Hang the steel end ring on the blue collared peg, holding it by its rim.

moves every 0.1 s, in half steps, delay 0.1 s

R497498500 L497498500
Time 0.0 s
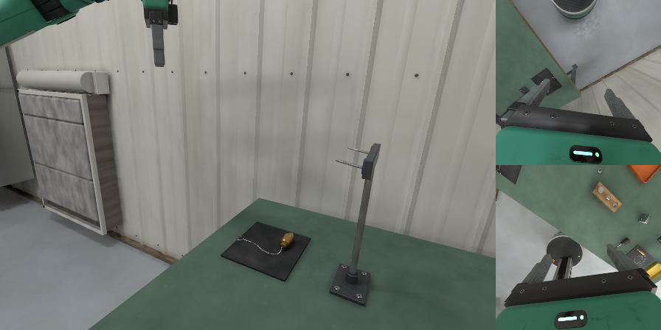C517 R450501293501600500530500405110e397439216 L449493413500600500471500596110e366451455

B502503496
B509512485
B518524470
B526534458
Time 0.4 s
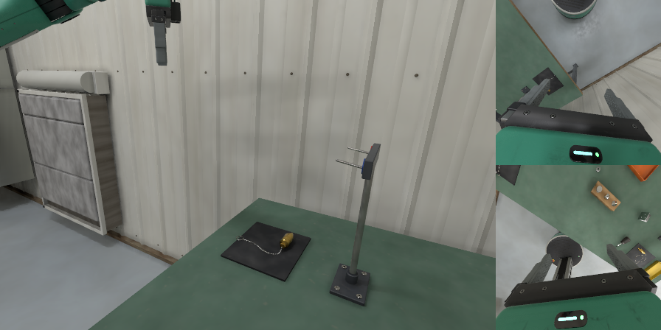C517 R450501291501600501527501404110e395439217 L453492411500600501474499597110e370451456

B532540449
B537545443
B537546442
B535544444
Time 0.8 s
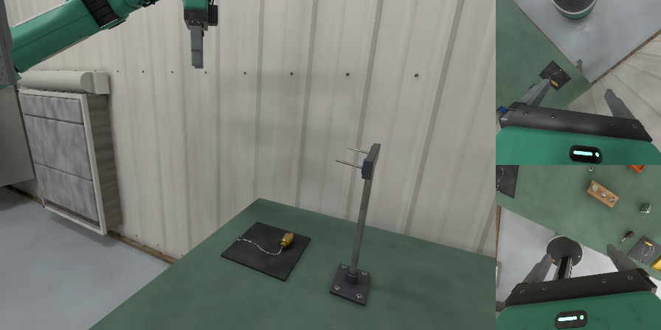C517 R453501293501600500511500401110e387439226 L474493411499600500489500599110e396452466

B531538450
B524529461
B516520474
B507509489
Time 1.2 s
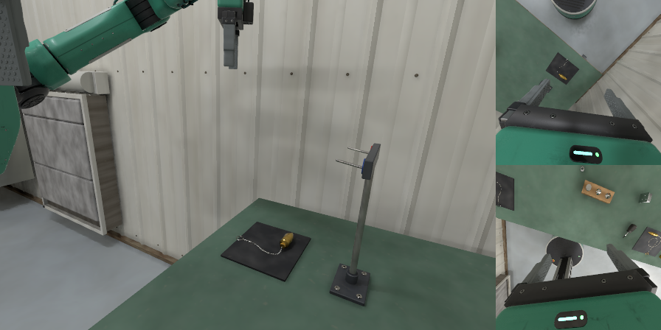C517 R454501292501600500498500400110e379439234 L492493406499600500503500600110e424451471

hold
hold
hold
hold
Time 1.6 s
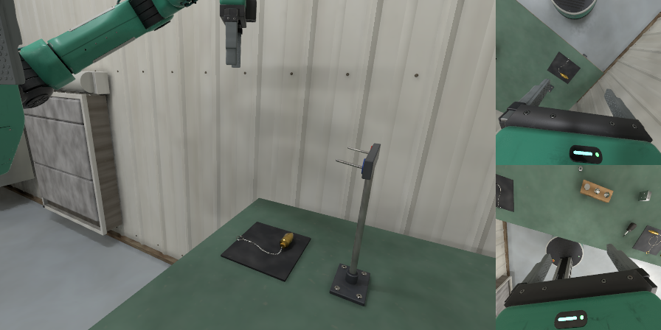C517 R453501290501600500497500400110e378439236 L492492404500600500504500600110e428451472

hold
hold
hold
hold
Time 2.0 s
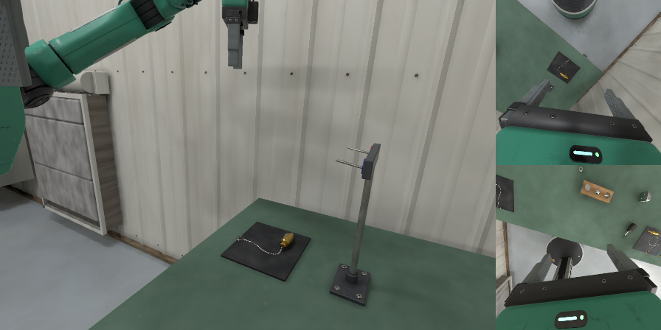C517 R454501291501600500497500400110e378439236 L493493405499600500504500600110e428451471

hold
L500520497500502500500
L503544492500506500500
L504568488500510500500
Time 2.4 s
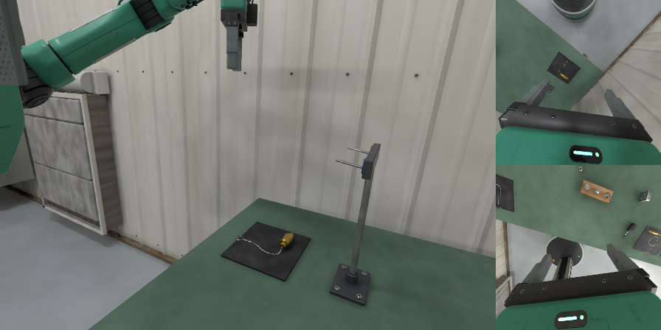C517 R454501291501600500497500400110e378439236 L492496404499600500505500600110e428452471

L505584484500512500488
L504598481500514500500e525538493
L505602479498514499469e526538492
L505606476498516499500e528544488
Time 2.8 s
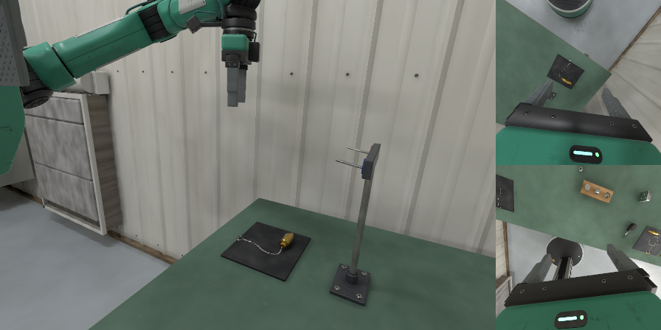C517 R454501291501600500497500400110e378439236 L494515400499600501514500599087e433459471

L505606479500518500475
L505604479500518500500
L505604479498518499478
L504604481500518497500e527552480
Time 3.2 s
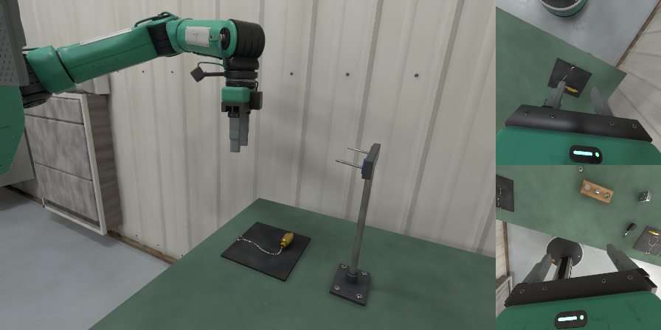C517 R454501291501600500497500400110e378439236 L496539395499600500527500596042e439469469

L503606482500520497500e526554477
L505608484500522500500e525558476
L505606486500522500500e522558476
L501594491498518499500e519554481
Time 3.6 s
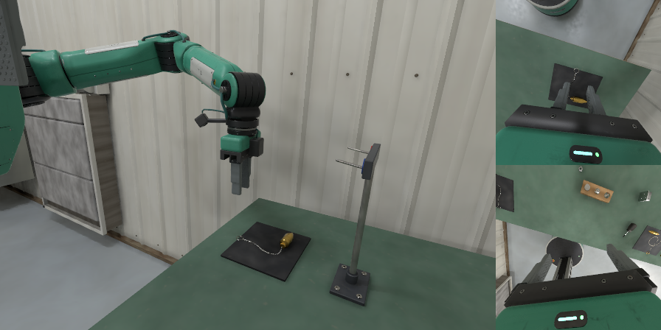C517 R454501291501600500497500400110e378439236 L497562391499600500542500591034e444481465

L499580494498512499500e513546485
L498560499
L497542500
L499518502
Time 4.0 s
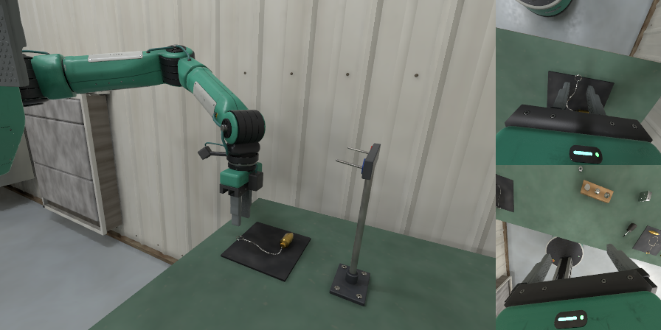C517 R454501291501600500497500400110e378439236 L498579390500600500548500588034e447490462

hold
hold
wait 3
L496496502
hold
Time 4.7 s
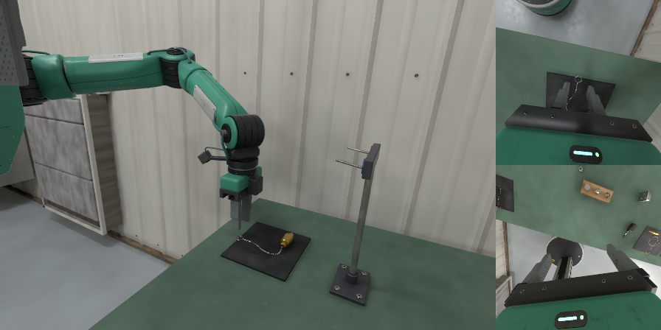C517 R454501291501600500497500400110e378439236 L498580390500600500548500588034e447492462

hold
L499498502
hold
L499500502500500500497
L496512502500502500496
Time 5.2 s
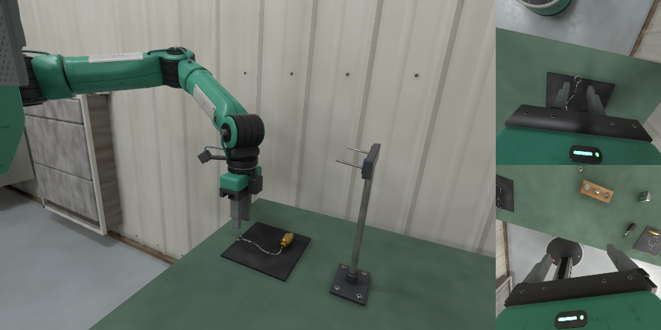C517 R454501291501600500497500400110e378439236 L498580390500600500548500588033e447492462

L496526502500502500497
L496534502500502500500
L496534502500502500497
L497526500
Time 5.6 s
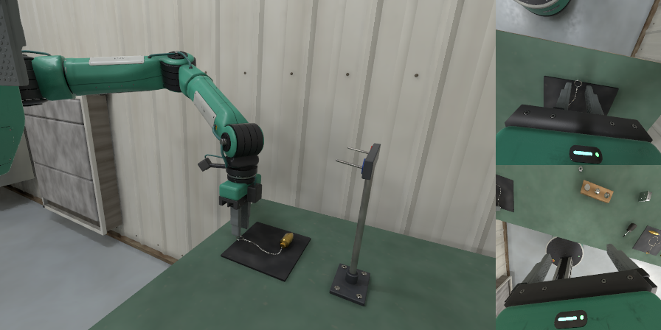C517 R454501291501600500497500400110e378439236 L497586390499600500549500587025e448494461

L497516500
L496512502
L496510502
L499506502
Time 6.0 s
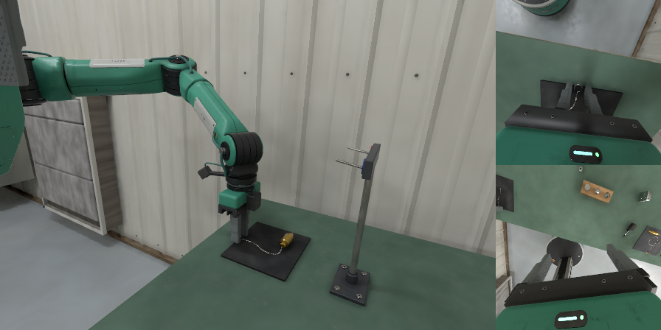C517 R454501291501600500497500400110e378439236 L497590390500600500550500587025e448497461

L499504502500500500497
hold
hold
L499504502500500500496
hold
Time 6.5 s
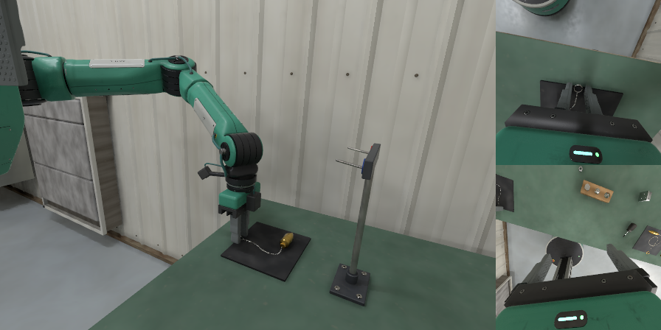C517 R454501291501600500497500400110e378439236 L497590390500600500550500587025e448498461

L497504500500500500497
hold
L499504502500500500497
hold
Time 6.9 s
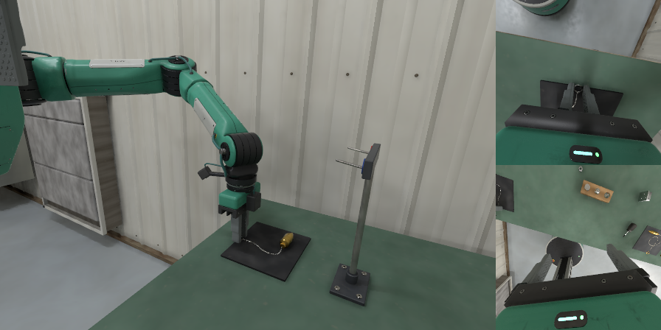C517 R454501291501600500497500400110e378439236 L497590390500600500550500587018e448498460

hold
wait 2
L499496502494492501491
L499490502486484502491
L500480500480478503492
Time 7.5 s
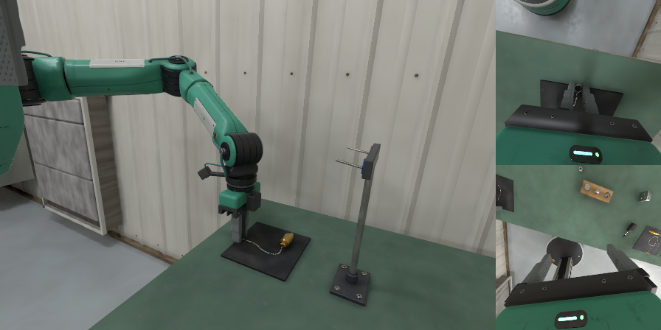C517 R454501291501600500497500400110e378439236 L497590390499600499548502588016e448498461

L500474500478474504500
L504470498474470506500
L507470498468468506500e483512544
L510470497465466507500e480514545
